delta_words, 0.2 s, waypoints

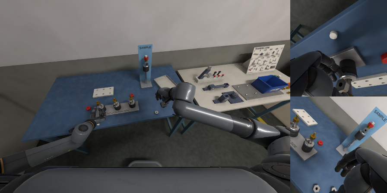R 99 484 337, -1 100 0, -37 0 93, 43, tips 17 17 123, 26 77 124, 6 76 124, -13 40 67. L -334 605 353, -19 1 98, -40 -92 -7, 35, tips 17 -21 123, 26 -73 125, 6 -73 124, -13 -40 66. Base. Head 0 52. Camera 696, 0 79 62, 100 0 0

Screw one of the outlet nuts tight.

R right 0 open 1t500499500i500500500r500500500 L down 1 tipaway 2 tipright 11 open 1t500500500i500500500m500500500r500500500 B500500500
